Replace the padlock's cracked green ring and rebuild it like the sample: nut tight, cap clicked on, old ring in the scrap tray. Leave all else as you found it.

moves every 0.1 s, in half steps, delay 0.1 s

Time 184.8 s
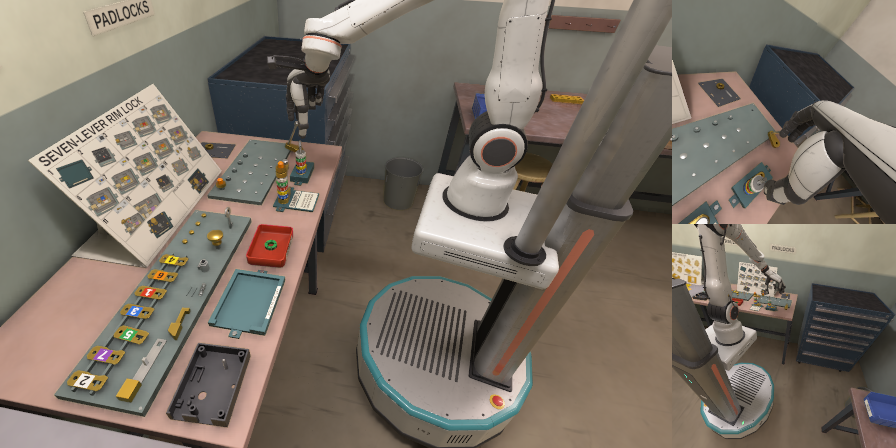C541 R474617495492600499478499597082t521517676i533619678m509622678r486557594l469555585e581509439

R496498549500520510500t500509500i500488500m500488500
R496500549502522510500t500508500i500488500m500488500
R494502550504522510500t500508500i500488500m500488500
R494504550502520510500t500509500i500488500m500488500
R494504548502520510500t500509500i500495500m500489500
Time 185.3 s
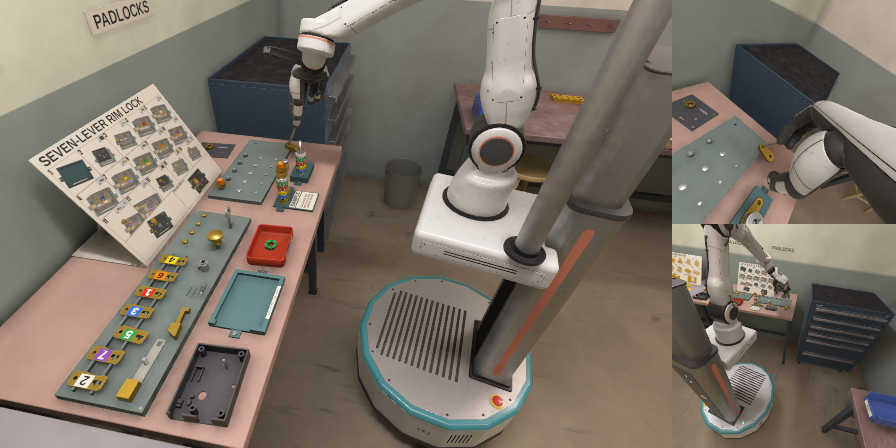C541 R471618509483599501497498600048t521531677i534599678m509601678r486557594l469555585e575511442

R496506547504520510500t500508500i500495500m500495500
R495512545504520510500t500503500m500497500
R495516541503520508500t500499500i500499500m500499500
R499522529503516508500t500503499i500498499m500497499r500500499l501500499
R499524516503512506500t500502500i500499500m500499500r500499500l501500500
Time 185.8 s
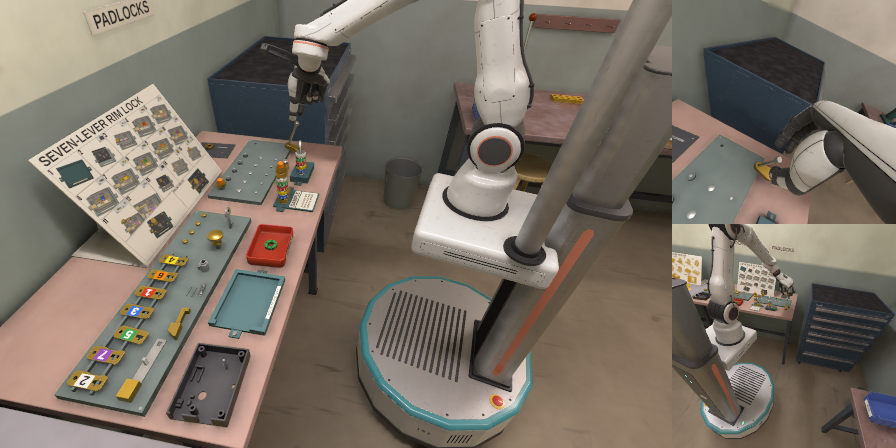C541 R469622521476597506516497599036t521537676i534594678m509594677r486557593l470555584e568513447

R501522506t500502500i500499500r499500500
R502520502t500504499i500497500m500498500r500501497l500501497
R504518499t500499500i500501500m500500501r500500501l500500501
R502516500m500501500r500500501l500500501
R500516500t500498501i500502500
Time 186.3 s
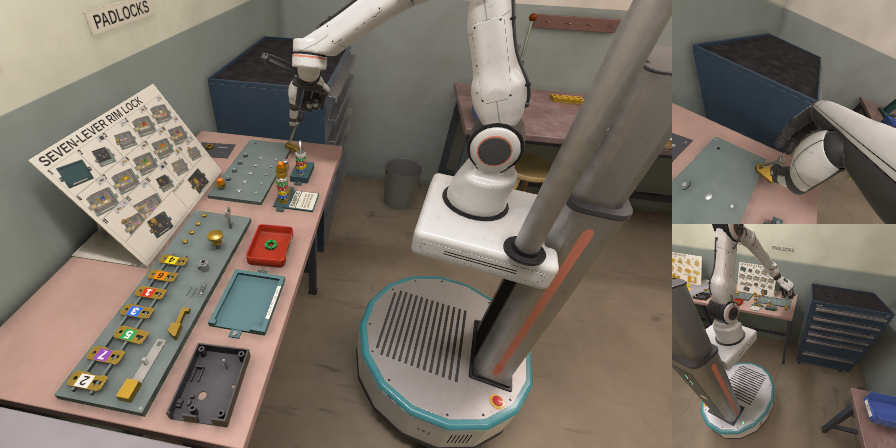C541 R469627522475597508518497598033t521539676i534594678m509594678r486557593l470556585e565514448

R502518498
R502518498
R502518500
R502518500
R504518499
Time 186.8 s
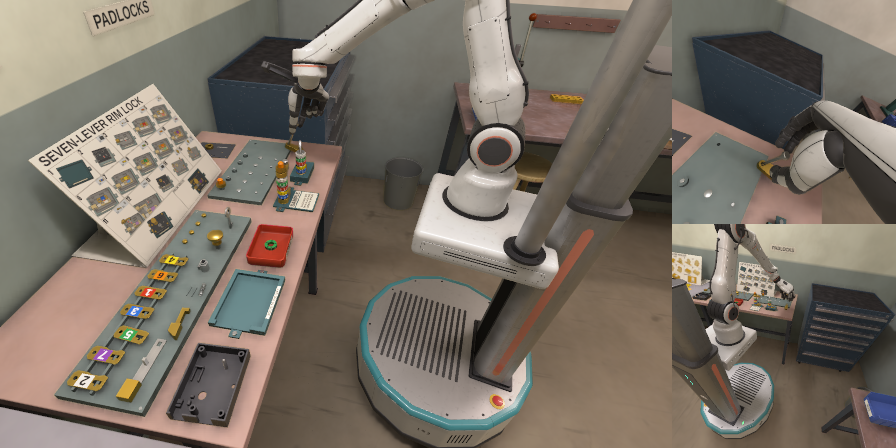C541 R469633522475597508518497598034t521539677i534594678m509594678r486557594l470556585e562515449

R502518500
R502516500
R502516500
R502516500
R502518500
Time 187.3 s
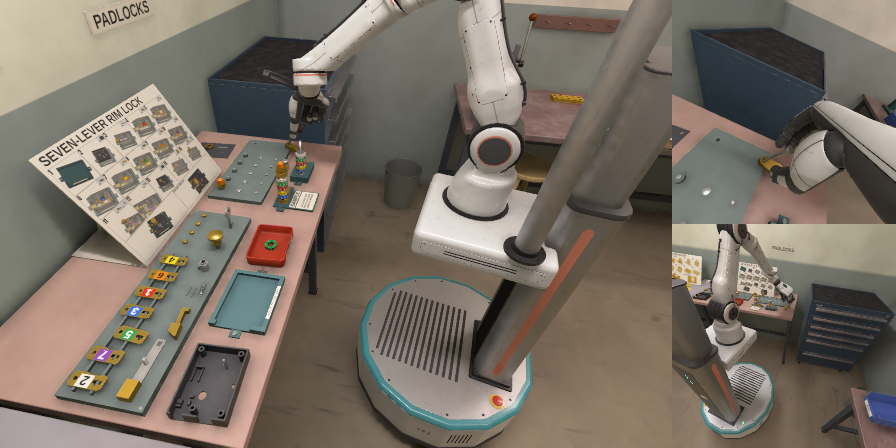C541 R469638522476597508518497598034t521539677i534594678m509594678r486557594l470556585e560517450

R502518500
R502518500
R502516500
R502514500
R502512500
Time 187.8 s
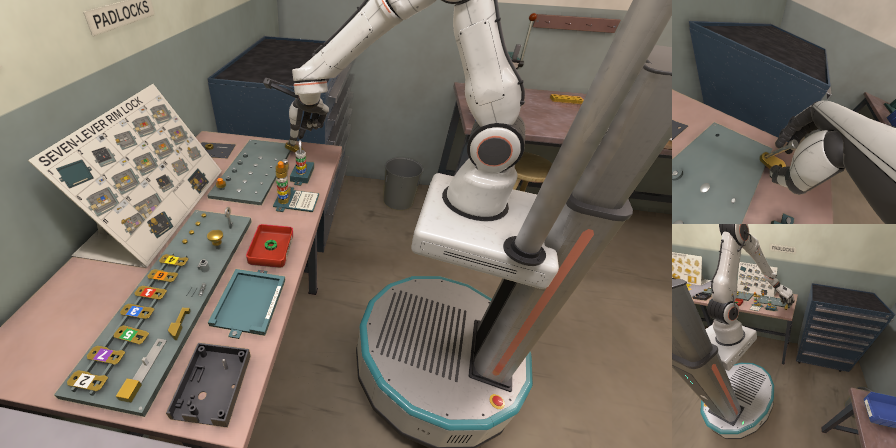C541 R469643522476597508518497598034t521539677i534594678m509594678r486557594l470556585e557518451

R502506500
hold
hold
R502498500
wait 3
R500510502500504502500
R500522502500506502500
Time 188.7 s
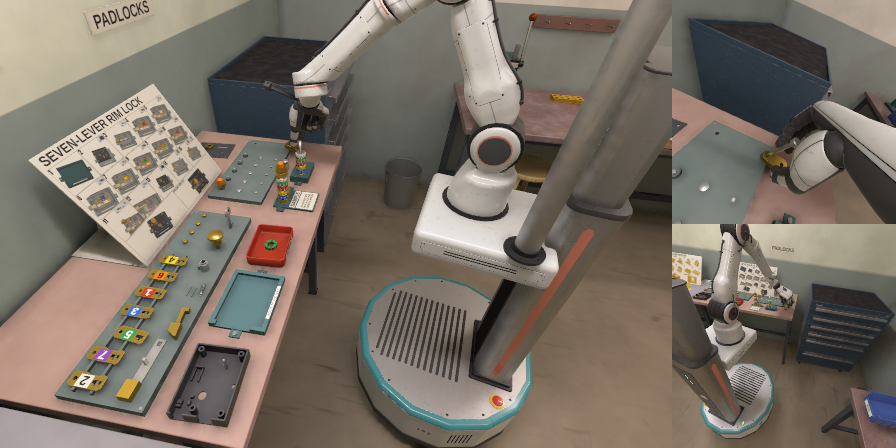C541 R469644522475597508519497598034t521539677i534594678m509594678r486557594l470556585e556519452

R500526500500506500500
R500522500
R502518500
R502514502
R502506500
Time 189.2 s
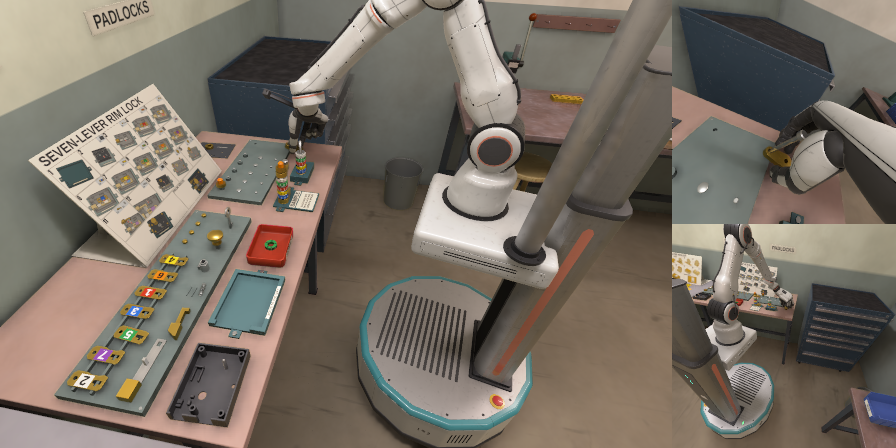C541 R469651522476597509522497598034t521539677i534594678m509594678r486557594l470556585e552521453

R502500500
hold
R502500500
hold
Ri500500501
Rt500506500i500496500m500495500
Ri500490500m500490500
Rt500505500i500494500m500496500
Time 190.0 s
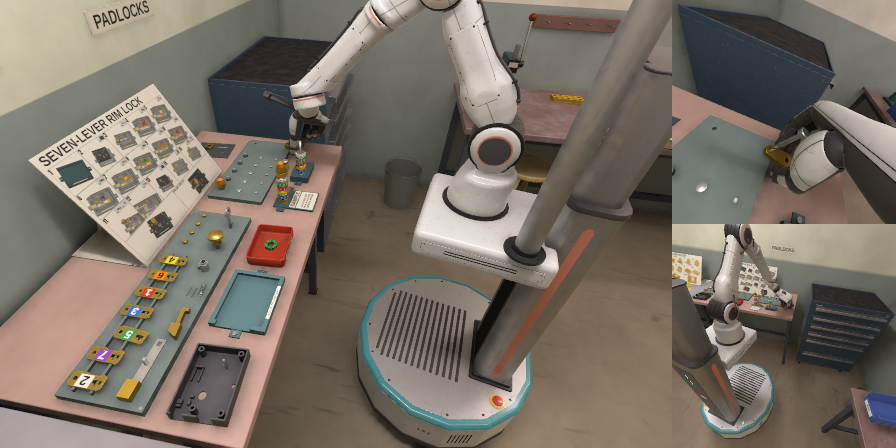C541 R469651522475596509522496597029t522542677i534592678m509592678r486557594l470556585e552521453

Rt500499500i500495500m500503500
Rt500505499i500500499m500498499
Rt501510497i499497498m500494498r500500497l501500497
Rt501515496i499494498m500491498r500500496
Rt501515496r500500496l501501496
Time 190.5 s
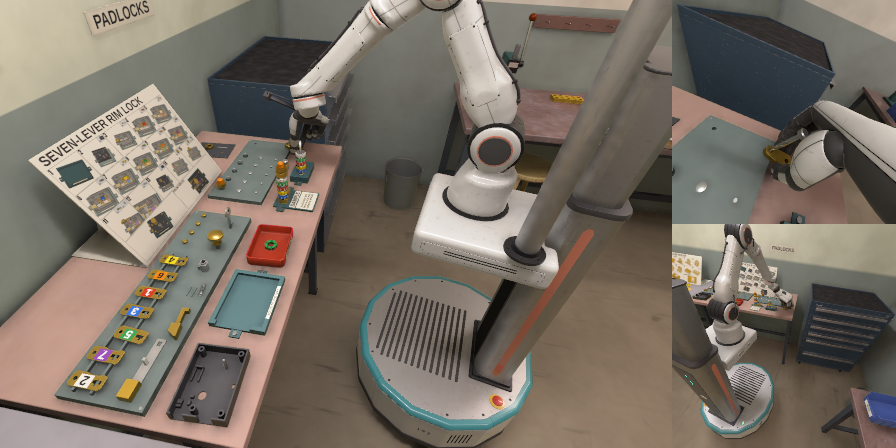C541 R469652522475596509522496597022t522545676i534588677m509589678r486557592l470556583e552521453

Ri499493498r500500496l501501496
Rm499492497r500500496
Rr500501496l500501497
Rr500501496l500501497
hold
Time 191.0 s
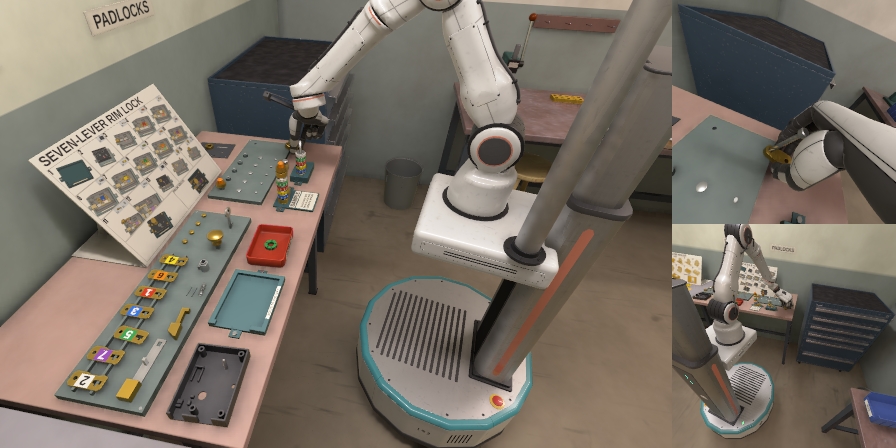C541 R469652522475597509522496597022t522545676i534587677m509589678r486558585l470557577e552521453

Ri499494499r500501496l500501497
R502498500
R502494500r499501497l500501497
R500488502499500496500
R498482502498498486500r499502499
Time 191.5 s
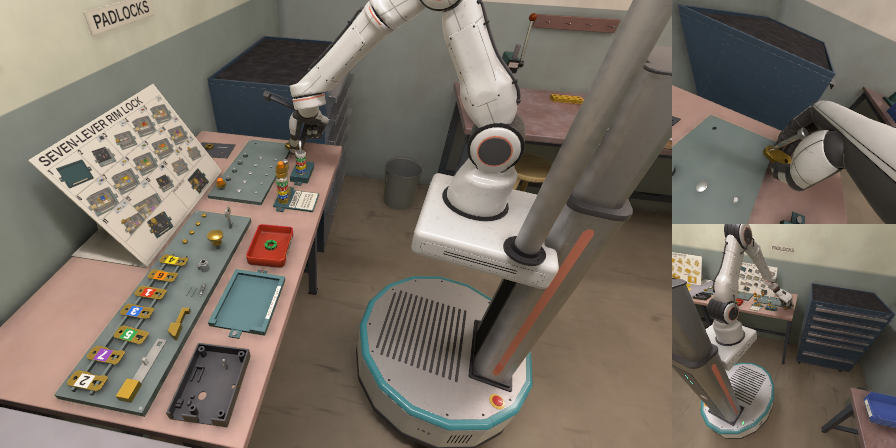C541 R469651522476597509522497598022t522545676i533587678m508589678r486559580l469559573e552521453

R496476501494498479500
R496474501494496477500
R496476501496496476500
R498478500496498478500
R498476500495498485500
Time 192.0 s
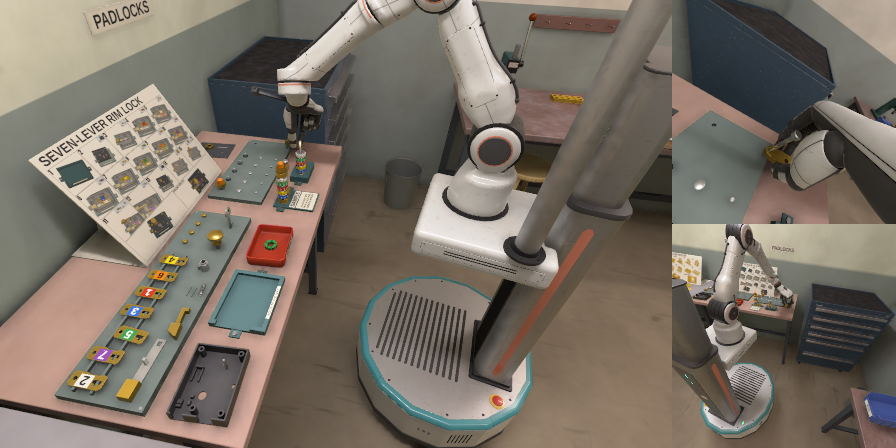C541 R469646523495600505519496598022t522545676i533587678m508589678r485560580l469559572e548524454

R500472500
R502466500
R502464500
R502464500
R502462500
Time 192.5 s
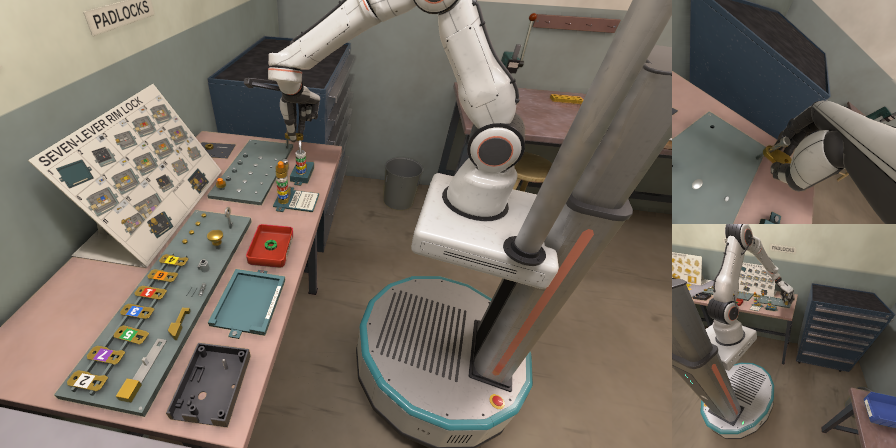C541 R469638522500600503518497598022t522545676i533587678m508589678r485560580l469559572e551522453

R502462500t500514496r500501499
R502462500
R502462498500504500500
R501466496500514500500
R502470489500524500500
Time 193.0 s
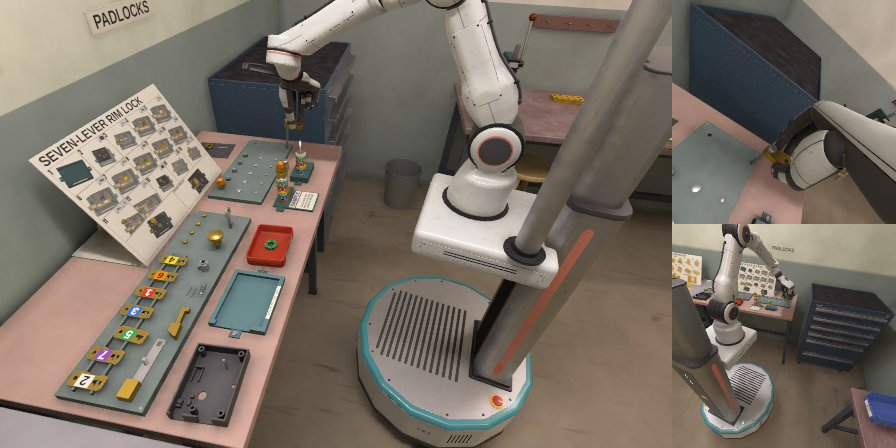C541 R469628522500600503520497598022t522545676i533587678m508589678r486561579l469559572e553520451

R505474483500532500500
R508482474500536498500t501508498i500496499m500495499
R507488470500536498500
R507490470500536498500t499489504i501503502m501503503r500496514l501496513
R509492470498538498500t499491503i501503501m501503502l501496512
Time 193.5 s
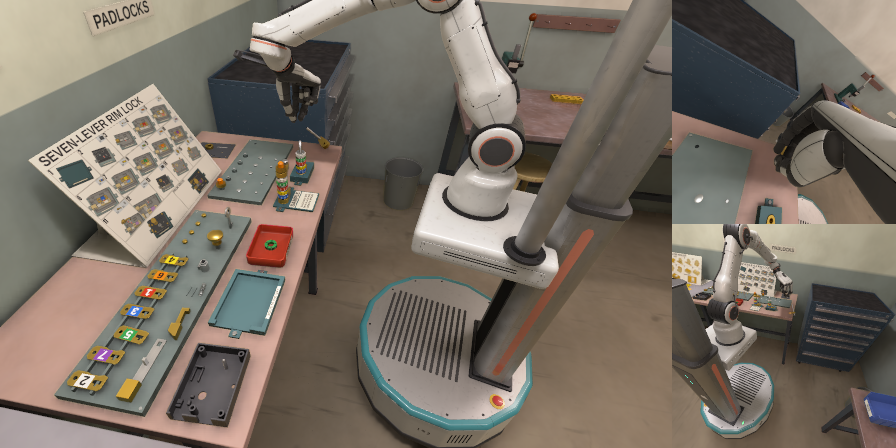C541 R470622516501600504549496587000t522559673i533580676m508580676r486560580l469559573e548523451

R507494470498534498500t499492503i501503501m500503502r500498509l501498507
R505498481500520500500r500500503l501500502
R503500495500506500500m500501500
R504500501
R502498500500500500500
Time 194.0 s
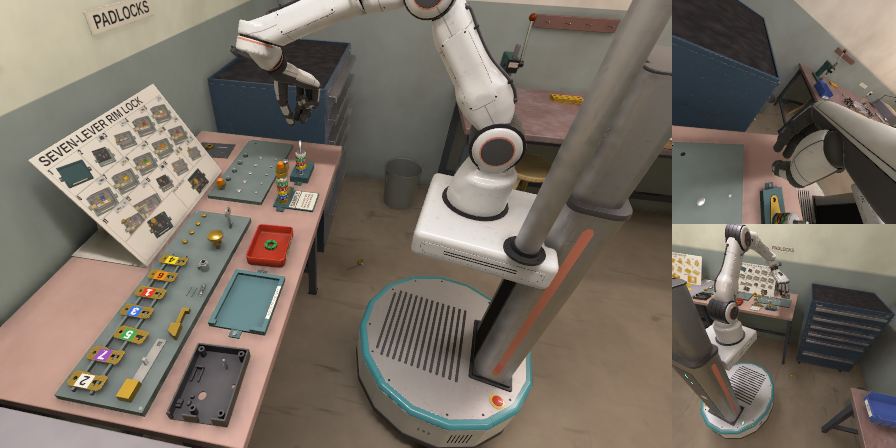C541 R471621512502600503566496575014t521549677i534583678m509584678r486557594l470555584e545525451

hold
hold
hold
hold
hold
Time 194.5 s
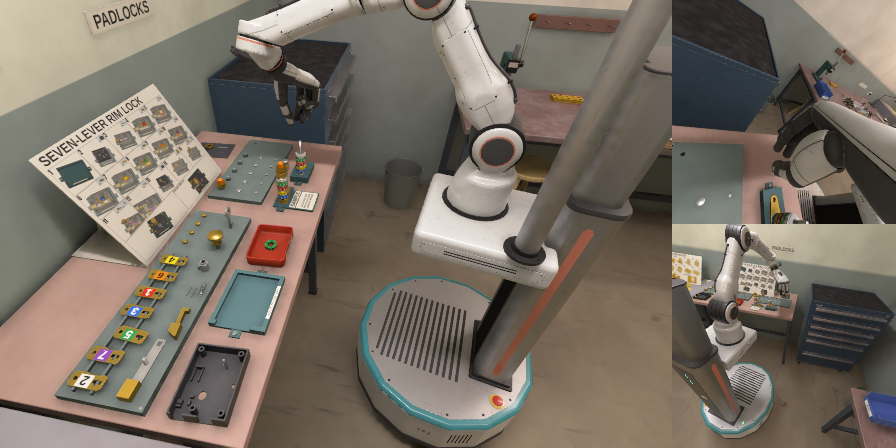C541 R471621511502600504566496575014t521549677i534583678m509584678r486557594l470555584e545525451

hold
hold
hold
hold
R515498508t500497500i500503500m500503500
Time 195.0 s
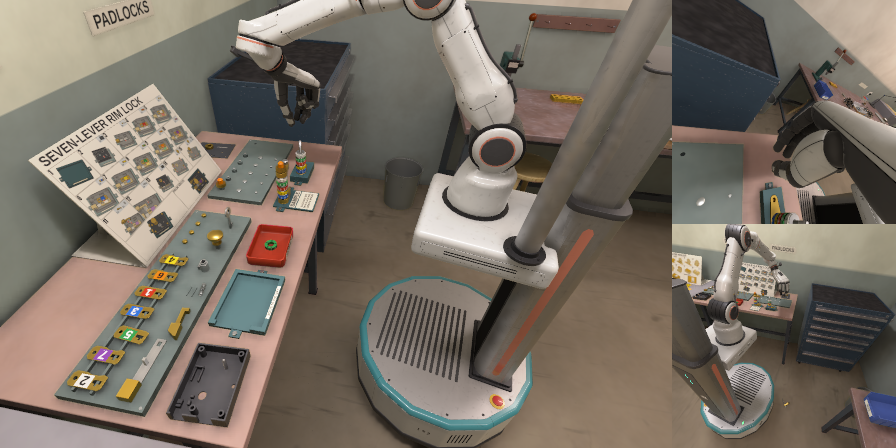C541 R471621511502600504566496575014t521549677i534583678m509584678r486557594l470555584e545525451

R533496519498500502500t500492500i500509500m500509500
R556492531496500503500t500491500i500510500m500509500
R571488539496500503500m500506500
R580488546497500505500
R587488549495500505500
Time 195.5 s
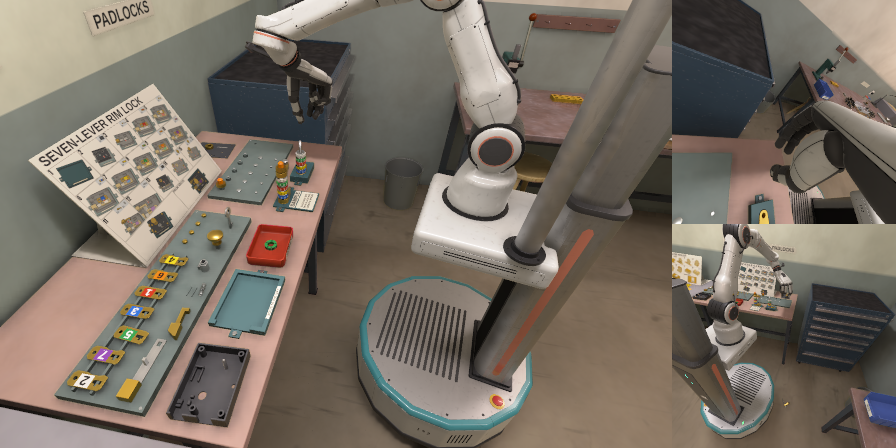C541 R483620519500600501565499576033t521540677i534594678m509594678r486557594l470555584e557518452

R589488550494500503500
R587488549496500503500
R587488549496500503500
R589488550496500503500
R589488550496500503500
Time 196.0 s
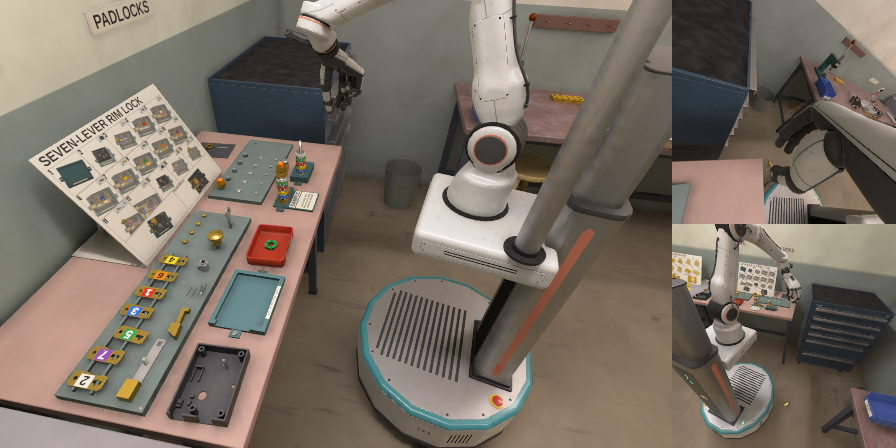C541 R507617532495600496565507576033t521539677i534594678m509594678r486557594l470555584e573513451

R587488549496500503500
R587488549498500500500
R587488549498500500500
R582488545496500503500
R576490540
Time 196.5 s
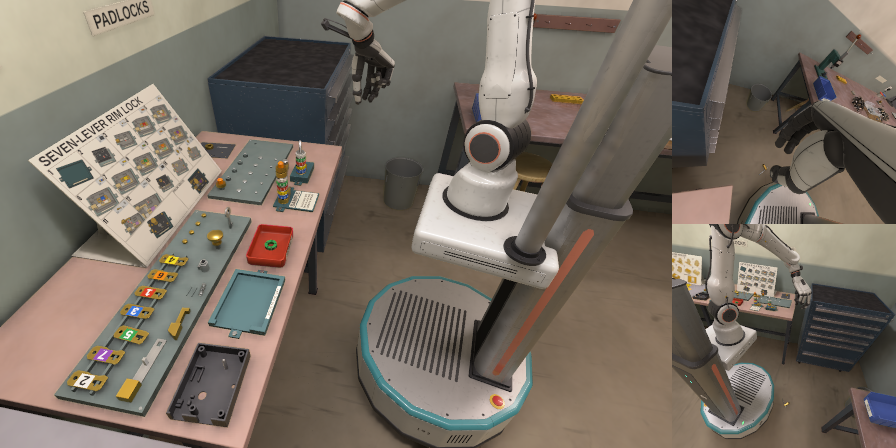C541 R530615546492599491564512576033t521539677i534594678m509594678r486557594l470555584e582510450

R556492531500500500500
R533496519500500500500
R516498510
hold
hold
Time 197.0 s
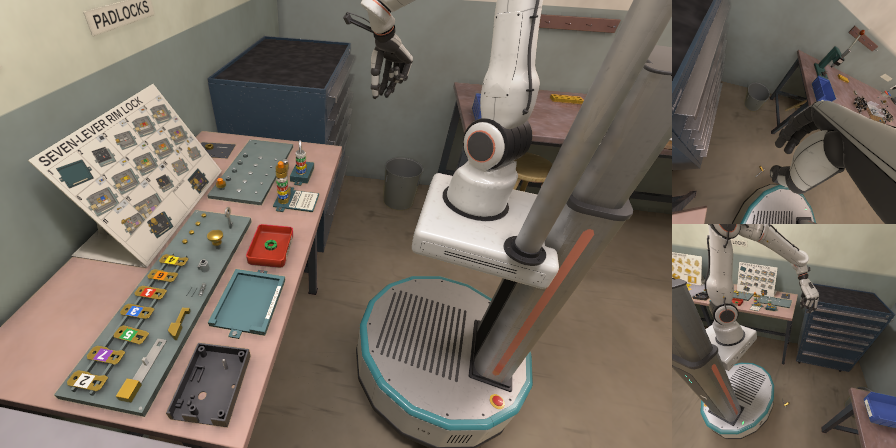C541 R541613552490599489564515576033t521539677i534594678m509594678r486557594l470555584e585510450

R500498498
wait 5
R500500498
hold
R500498498
R500498498
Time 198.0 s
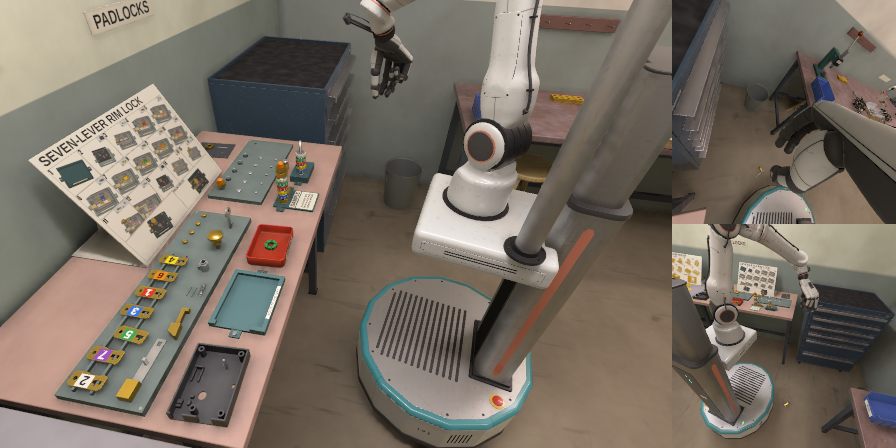C541 R541613552491599490564514576033t521539677i534594678m509594678r486557594l470555584e584510450

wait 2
B495496500
B486489500
B475482500
B467476500
B460470500
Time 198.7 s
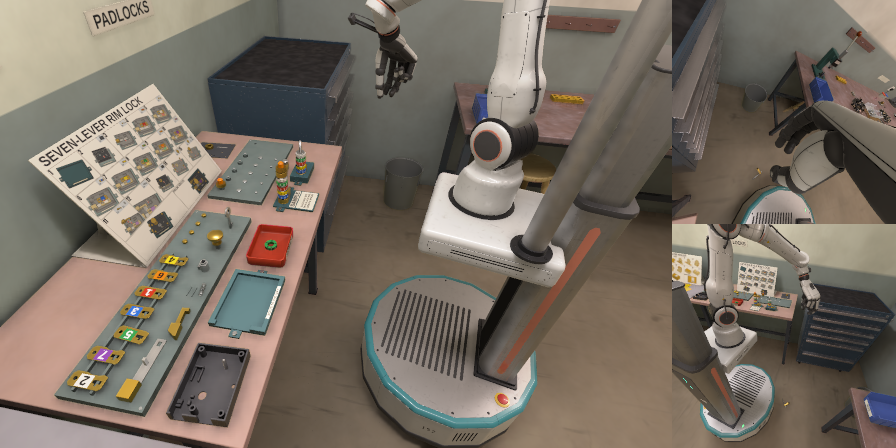C541 R549613554491599490564513576033t521539677i534594678m509594678r486557594l470555584e596510453

B454465500
B450463500
B449462500
B450463500
B453465500
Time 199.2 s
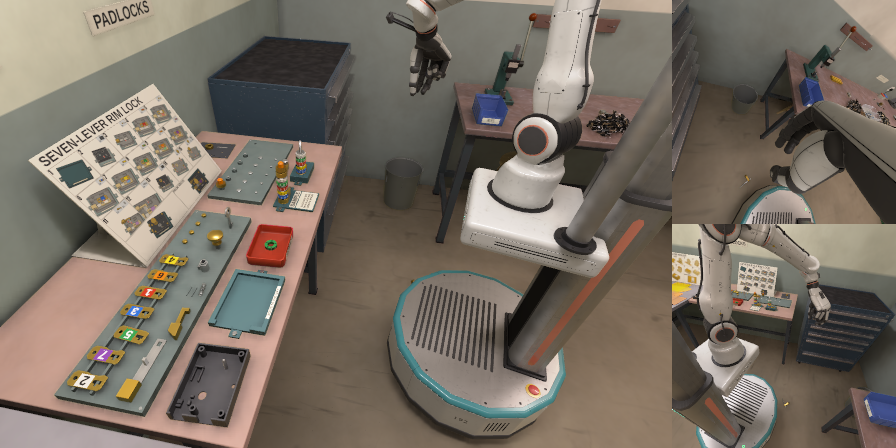C541 R581613563491599490564514576033t521539677i534594678m509594678r486557594l470555584e628510462

B458469500
B465473500
B472479500
B481486500
B491493500
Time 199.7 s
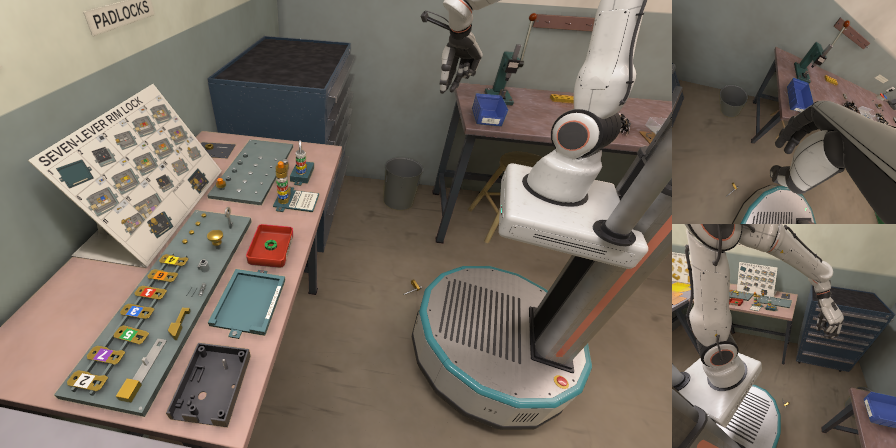C541 R606613570490599489564514576033t521539677i534594678m509594678r486557594l470555584e650510468

hold
hold
hold
hold
hold
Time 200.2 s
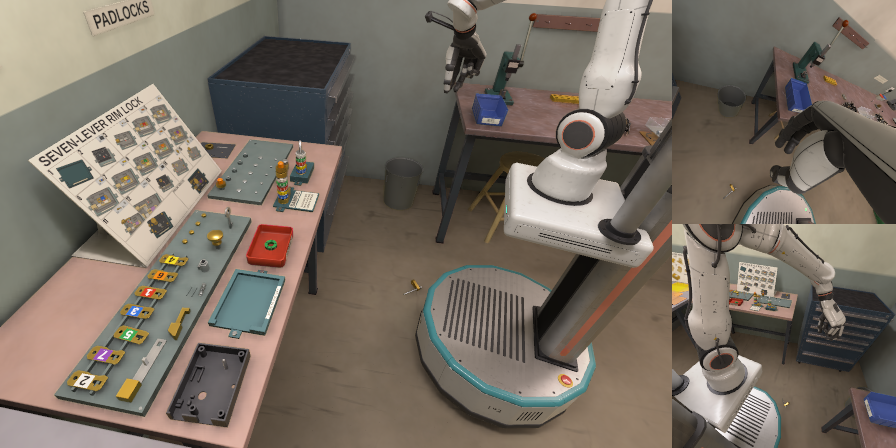C541 R606613570491599490564514576033t521539677i534594678m509594678r486557594l470555584e650510468

R502502500
R500506498e500508500
R500514498e500516500
R500520498e500524500
R502528500e500530500
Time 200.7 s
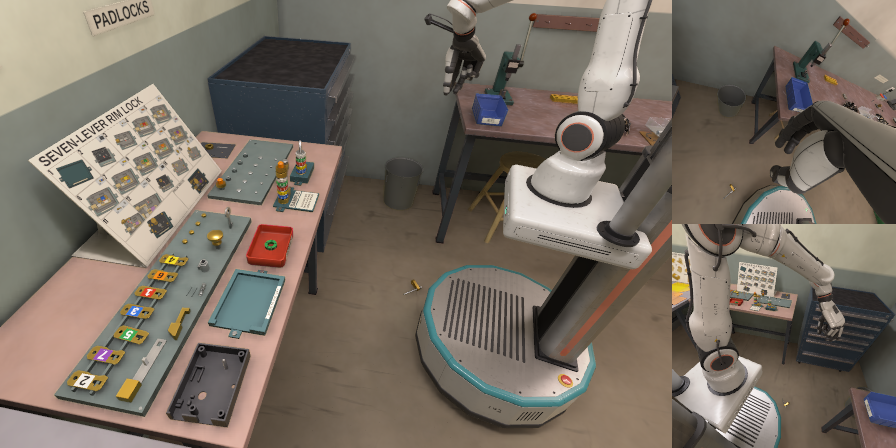C541 R606617570491599490564514576033t521539677i534594678m509594678r486557594l470555584e650513468

R502534500e500536500
R502540500e500540500
R500546498e500542500
R500552498e498544502
R500548500e498542502
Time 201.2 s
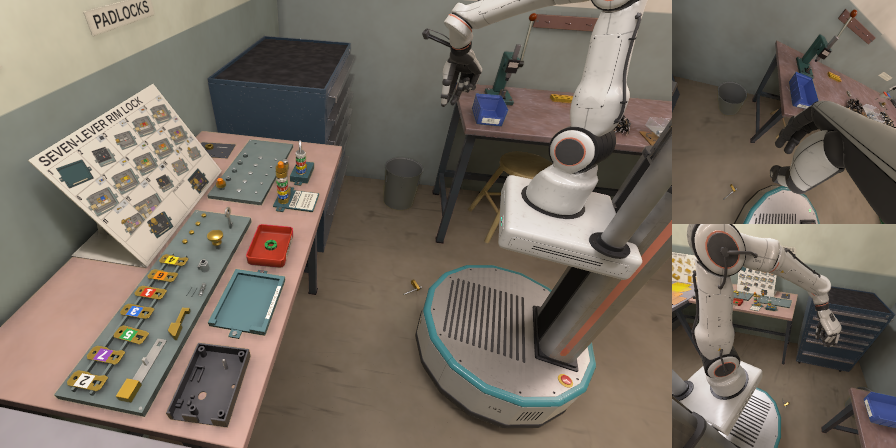C541 R606629570491599490564514576033t521539677i534594678m509594678r486557594l470555584e650524468

R502540500e500540500
R502538498e502540498
R502538498e500542498
R500540500e500542500
R500540500e500540500
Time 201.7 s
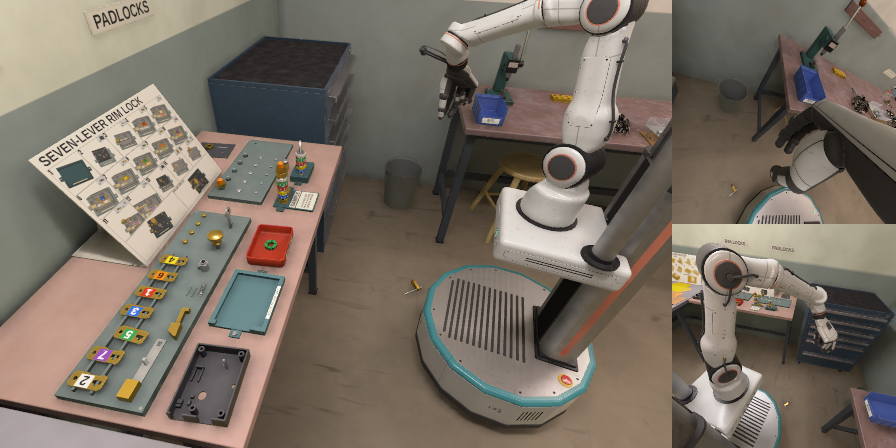C541 R607640570491599490564514576033t521539677i534594678m509594678r486557594l470555584e650535469

R502540498e500540500
R502540498e500540500
R500538500e500540500
R500536500e500540500
R500536498e500540500
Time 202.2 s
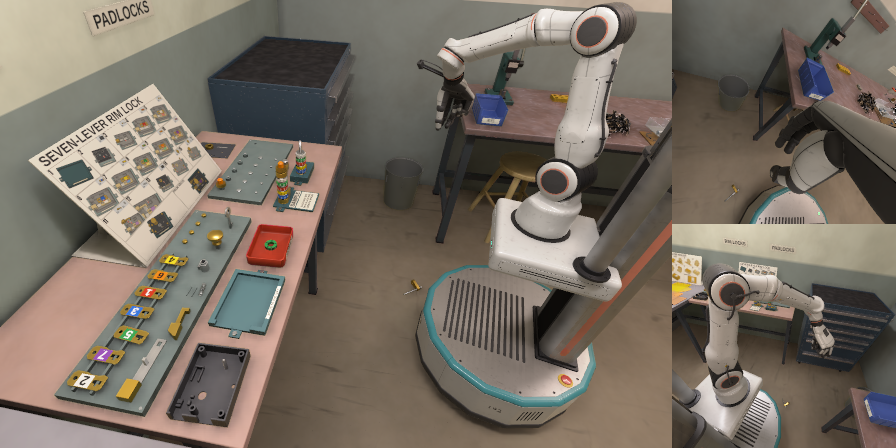C541 R607651570491599490564514576033t521539677i534594678m509594678r486557594l470555584e650546469

R502538498e500540500
R502542500e500540500
R500540500e500540500
R500538498e500540500
R500536498e500540500
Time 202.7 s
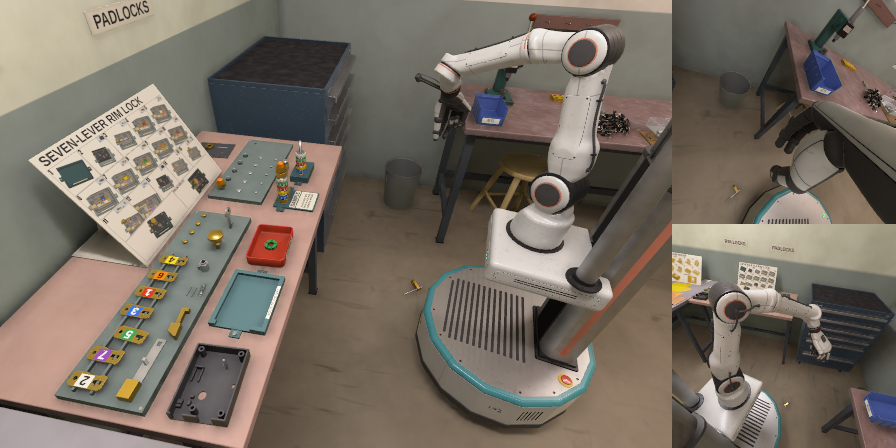C541 R606663570491599490564514576033t521539677i534594678m509594678r486557594l470555584e650557469

R502536500e500540500
R502536500e500540500
R500540500e500540500
R500540500e500540500
R500540498e500540500
